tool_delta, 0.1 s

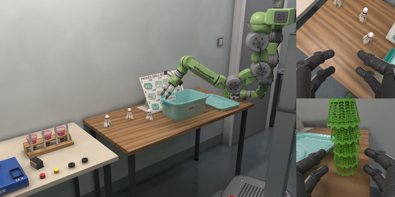R 735 750 2315, -80 19 57, 58 0 82, 71, tips 18 -44 146, 18 43 146, -18 44 146, -18 -44 147. L 110 538 1675, -51 85 15, 27 0 96, 42, tips 19 29 146, 18 -29 147, -18 -29 146, -18 29 147. Base. Camera 791, 0 32 95, 100 1 0

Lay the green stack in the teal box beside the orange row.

R494500517500499500501t500500500i500500500m500500500r500500500 L500500500500500500501t500500500i500500500m500500499r500500499 B500500500
